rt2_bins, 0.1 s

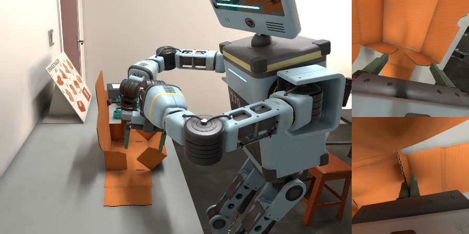R 528 -168 36, 9 0 -100, -3 -100 0, 3. L 466 62 107, 11 0 -99, -99 1 -11, 110. Base. Camera 545 923 594, -19 -90 -39, -98 17 8

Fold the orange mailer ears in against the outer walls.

0 128 128 128 128 128 128 255 137 128 128 128 129 128 0 128 128 128
